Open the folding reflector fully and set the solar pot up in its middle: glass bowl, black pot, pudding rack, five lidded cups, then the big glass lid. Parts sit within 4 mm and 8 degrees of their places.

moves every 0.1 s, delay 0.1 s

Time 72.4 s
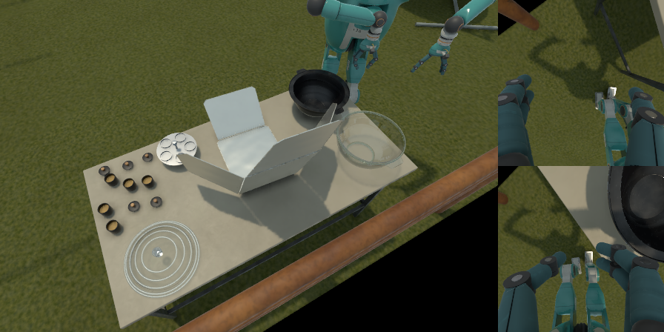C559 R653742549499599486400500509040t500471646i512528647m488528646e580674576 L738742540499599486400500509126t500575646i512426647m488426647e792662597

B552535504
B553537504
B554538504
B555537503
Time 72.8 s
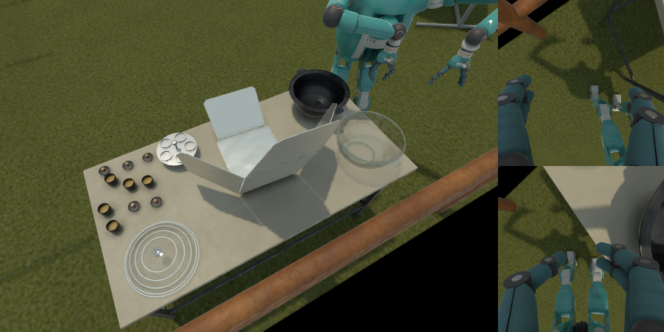C559 R669742524499599486400500508040t500471646i512528647m488528646e595674551 L754742517499599486400500508126t500575646i512426647m488426647e807662575

B555537503
B554537504
B552536504
B549533503
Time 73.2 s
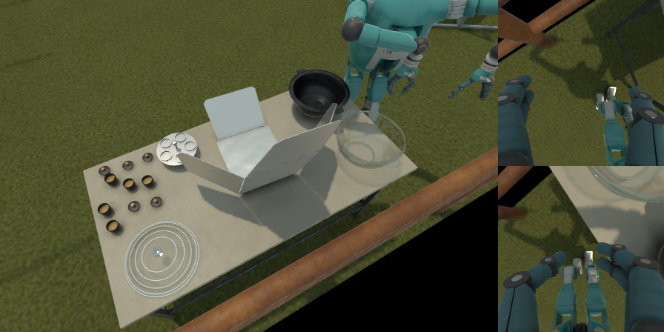C559 R686742499499599486400500506040t500471646i512528647m488528646e611674525 L771742493499599486400500507126t500575646i512426647m488426647e823662552

B546531503
B542529503
B538526503
B533522502
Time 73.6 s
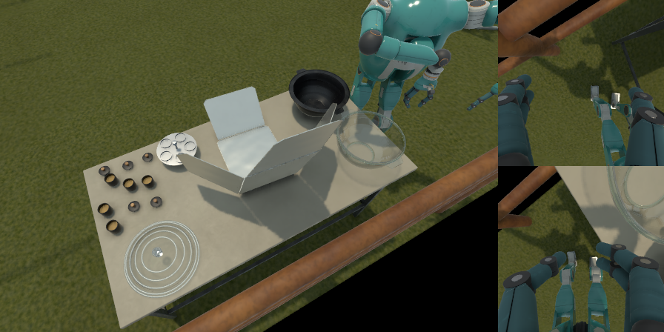C559 R700742479499599486400500506040t500471646i512528647m488528646e625674503 L785742473499599487400500506126t500575646i512426647m488426647e837662532

B527518502
B522515502
B516511501
B509506500
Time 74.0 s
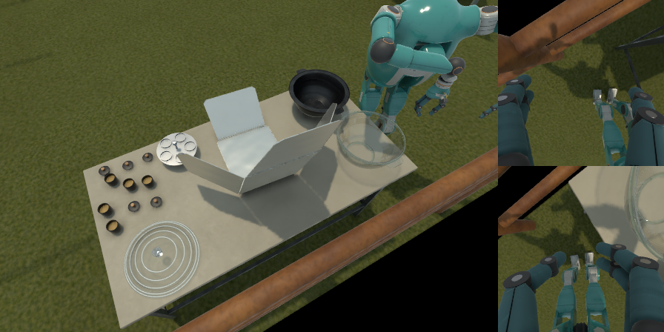C559 R708742467499599486400500505040t500471646i512528647m488528646e634674490 L793742462499599487400500505126t500575646i512426647m488426647e845662520

B503502500
hold
hold
hold
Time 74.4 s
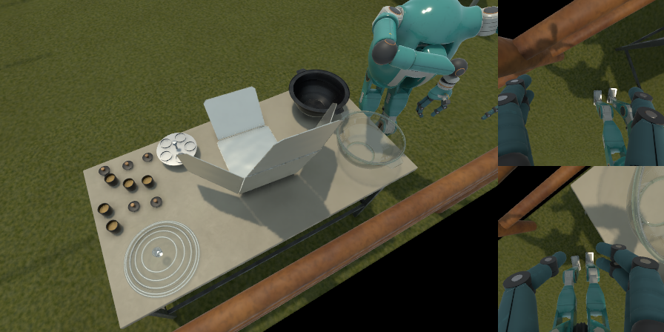C559 R708741466499599486400500505040t500471646i512528647m488528646e636674487 L794742461499599486400500505126t500575646i512426647m488426647e847662517

hold
hold
hold
R499500500t500499500i500501500m500501500 L498500500t500499500i500501500m500501500
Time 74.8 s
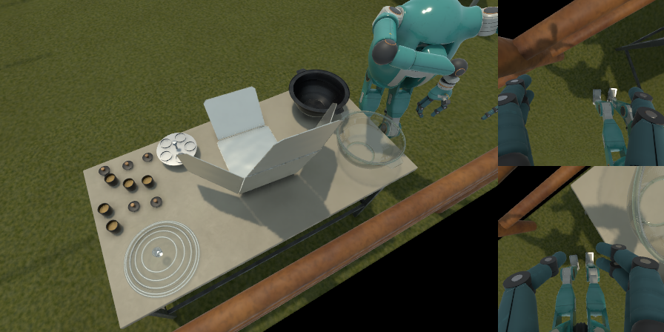C559 R709742466499599486400500505040t500471646i512528647m488528646e636674487 L794742461499599486400500505126t500575646i512426647m488426647e847662517

R494500498500499500500t500495500i500505500m500505500 L492500500500499500500t500490500i500509500m500509500
R486501495500498500500 L482501500500498500500t500488500i500512500m500512500
R472501490501496500500 L465501501501496500500t500489500i500512500m500511500
R460501486501494500500 L451501501501494500500t500492500i500511500m500511500
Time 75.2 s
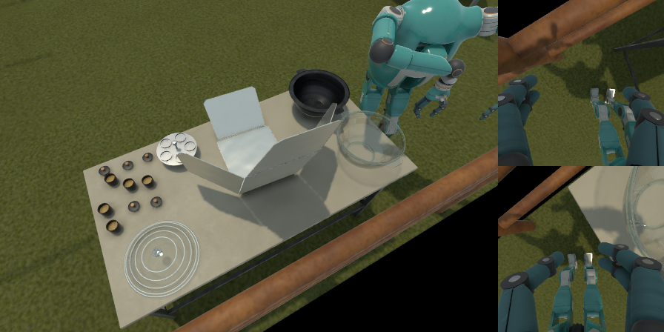C559 R704742464500599486400500503048t500467646i512532647m488532646e633674488 L788742461500599487400500503112t500565646i512436647m488436647e845662515

R451501482501493500500 L441500501501492500500t500493500i500511500m500511500e462496461
R447501480501492501500 L437501501501492501500i500511500m500511500e456495461
R446501480501492501500 L436501502501492501500t500494499i500511500m500511500
R445501480501492500500 L436501502501492501500t500493499i500511500m500511500
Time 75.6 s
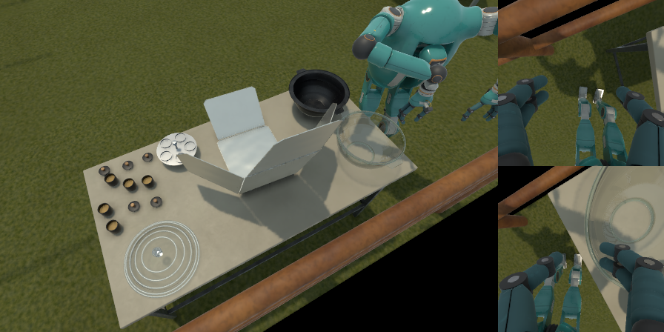C559 R679742456501599489400500490049t500466646i512533647m488533646e614675499 L759743462501599489401500490090t500557646i512450647m488450647e824661495

R445501480501491500500 L436501501501492501500t500492500i500512500m500511500
R445502480501491501500e480498520 L435502501501492501500t500492500i500512500m500512500e442501475
R445501480501491501500 L436502501501492500500t500491500i500510500m500511500e439501480
R446501480501492501500 L437501501501492500500t500491500i500505500m500505500e440504486
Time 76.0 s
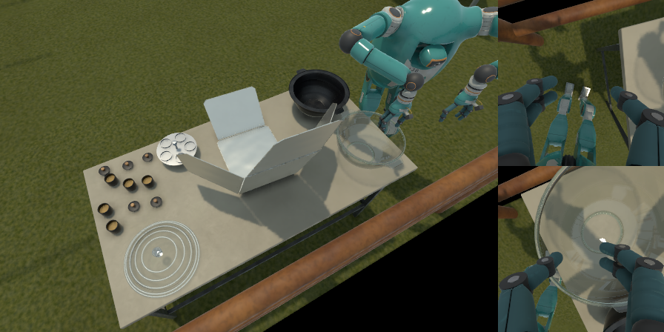C559 R658743448502600491402500479049t500466646i512533647m488533646e606675507 L734743463502600491402500479070t500549646i512462647m488461647e805661486

R446502480501492501500 L436501502501492501500t500491500i500503500m500504500e441507490
R445501479501491501500 L435501502501492501500t500490500i500502500e440508495
R445502480501491501500 L436502502501492501500t500498499i500504499m500504499e439511500
R446500479500492501500 L436500501501492501500t500491498i500509498m500509498e439511506
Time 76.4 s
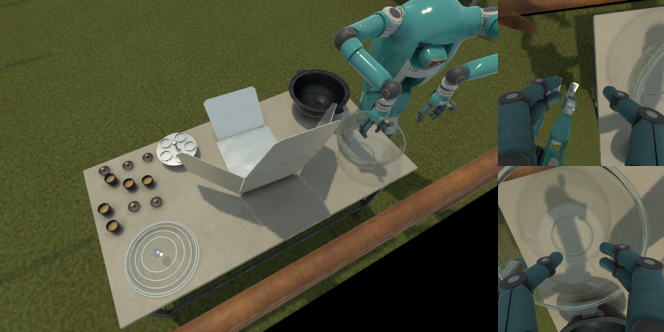C559 R633744440502600494406500466049t500466646i512533647m488533646e602676511 L706744464503600493406500467054t500538646i512466647m488466647e778664481

R450501482500493501500 L441501501501492501500t500498500i500502500m500502500
R457502484501493501500 L447502501501493501500t500491499i500504499m500504499
R469500488501495501500 L461500500500495501500t500500501i500495501m500496501
R481501493500497501500 L476501500
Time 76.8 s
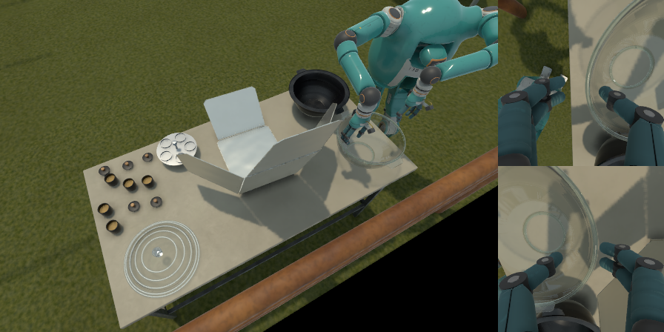C559 R613744433503600495410501457049t500466646i512533647m488533646e602678510 L681744465503600496410501457044t500532645i512471646m488471646e752670486

R492500497 L489500500499499500500i500496501
R498499499
Lt500501500m500499500
L501500499500500501500
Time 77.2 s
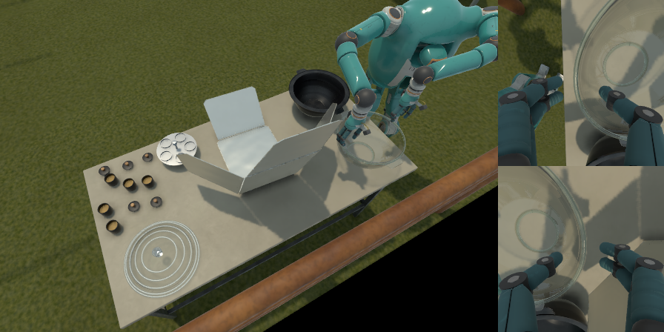C559 R609744432502600495411500455049t500466646i512533647m488533646e603679509 L676744465503600495411501455049t500534645i512467647m488468647e745672489

hold
hold
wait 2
L500499500
R500499500
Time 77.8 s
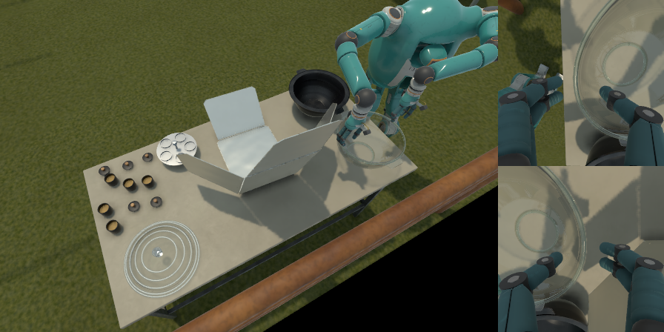C559 R609744432502600495410500455049t500466646i512533647m488533646e603679509 L676744465502600495411500455050t500534645i512467647m488467647e746672488

hold
hold
hold
R502509500t500505500i500495500m500495500 L500509500t500495500i500505500m500505500
R503519501 L500518500
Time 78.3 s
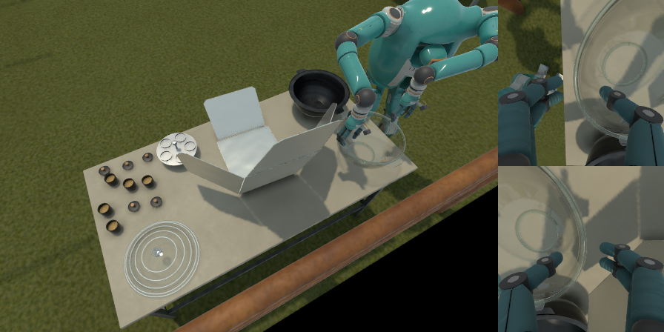C559 R609744432502600495410500455049t500466646i512533647m488533646e603679509 L676744465502600495411500455050t500534645i512467647m488467647e746672488

R503526501t500505500i500495500 L500523500t500495500i500505500m500505500
R502525500t500505500i500495500m500495500 L500523500t500495500i500505500m500505500
R501524500t500505500i500495500m500495500 L500522500t500495500i500505500m500505500
R500522500t500505500i500495500 L501520500t500495500i500505500m500505500
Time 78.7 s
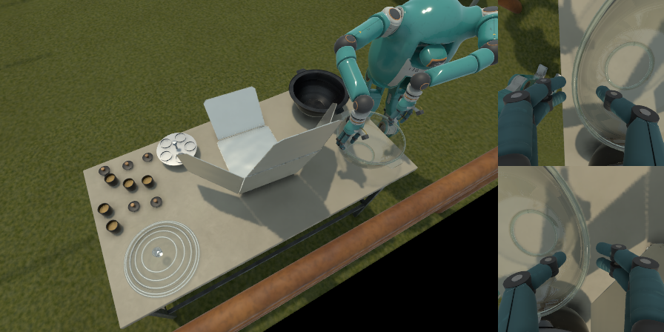C559 R610753432502600495411500455039t500472646i512528647m488528646e603683509 L676753465502600495411500455039t500529646i512473647m488473647e745677488

R500517500t500505500i500495500m500496500 L500516500t500495500i500505500m500505500
R500512500t500505500i500495500m500496500 L500512500t500495500i500505500m500505500
R500506500t500505500i500495500m500496500 L500505500t500495500i500505500m500505500
Rt500505500i500495500m500496500 Lt500495500i500505500m500505500
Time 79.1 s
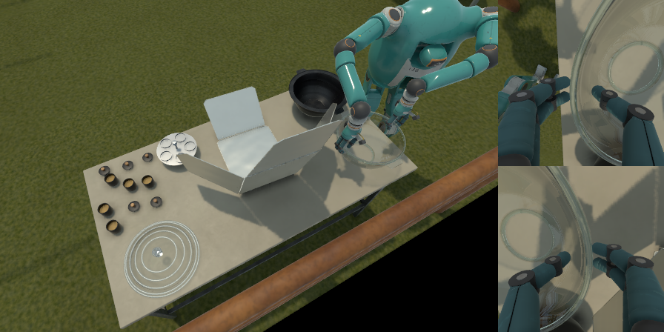C559 R610761432502600495411500455027t500478646i512522647m488523646e604687508 L677760465502600495411500455027t500523646i512478647m488478647e744681488

Rt500505500i500495500m500496500 Lt500495500i500505500m500505500
Rt500505500i500495500m500496500 L500500500t500495500i500505500m500505500
Rt500505500i500495500m500496500 Lt500495500i500505500m500505500
Rt500505500i500495500m500496500 Lt500495500i500505500m500505500
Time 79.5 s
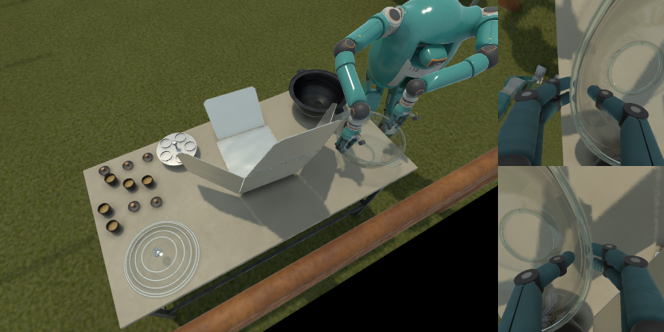C559 R610762432502600495411500455017t500484646i512516647m488519646e604687508 L677760465502600495411500455016t500517645i512484647m488484647e744681488

Rt500505500i500495500m500496500 Lt500495500i500505500m500505500
Rt500505500i500499500m500496500 Lt500495500i500505500m500505500
Rt500505500m500496500 Lt500495500i500501500m500505500
Rt500505500m500496500 Lt500495500m500501500
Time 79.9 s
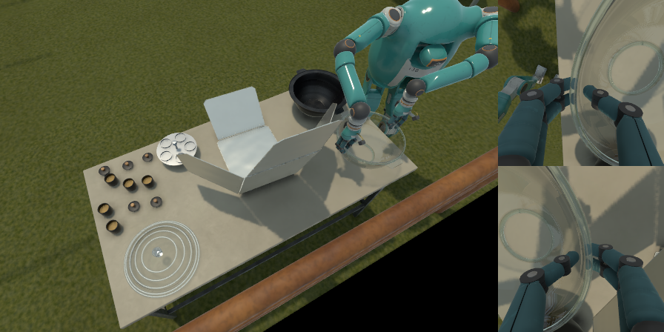C559 R610762432502600495411500455007t500490646i512513647m488514646e604687508 L677760465502600495411500455005t500511645i512488647m488489647e744681488

Rt500504500m500496500 Lt500498499i500504499m500503499
Rm500495500 Lt500492495i500510496m500508496
Rt500505498i500494498m500497499 Lt500484491i500517493m500516493
Rt500513492i500487495m500490495 Lt500479487i500520490m500519490
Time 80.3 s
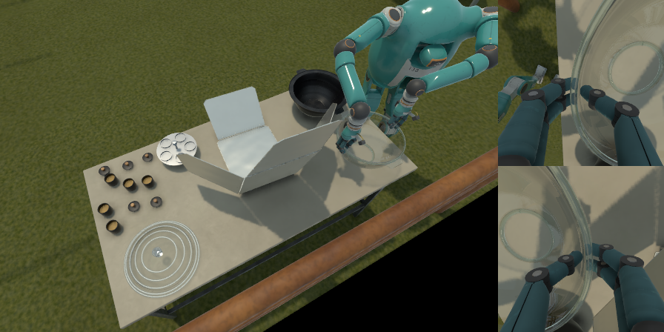C559 R610762432502600495411500455001t500494646i512513647m488511647e604687508 L677761465502600495411500455000t500506644i512490647m488491646e745681488

Rt500521487i500481492m500484492 Lt500481489m500518491
Rt500522486i500481491m500482491 Lt500480488m500518491
R500498500t500521487i500481491 L499498500t500481489
R500493500 L500493500
R501485502500501500500 L502485499500501500500
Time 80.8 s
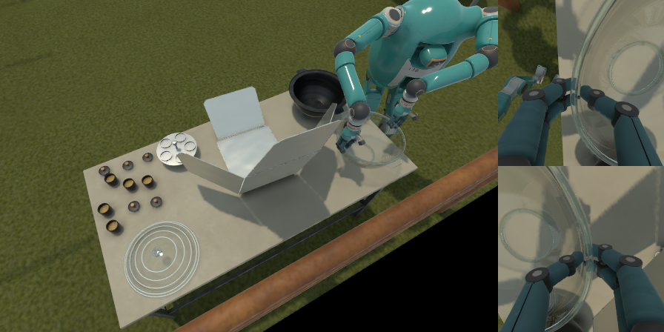C559 R610762432502600496411500455000t500496644i512512646m488510646e604687508 L677761465502600495411500455000t500506644i512491646m488492646e745682488

R505472508499505500500 L509473496500505500500
R509465517499509500500 L518466494500510500500
R513463524500513500500 L524463491500513500500
R515466526500515500500t500518489m500480490 L526466489500515500500
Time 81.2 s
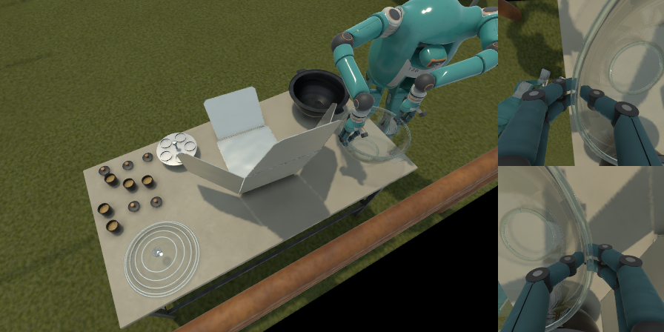C559 R612751437502600495407500464000t500497643i512512647m488511647e600682512 L682750463502600495406500465000t500505644i512491646m488491647e750675486

R516468528500516499500 L527468487500516500500
R517471529501516499500 L525470487501516500500i500519491m500520490
R518470529501516500500 L524469487501516499500
R520470528500516500500 L523469487500516499500
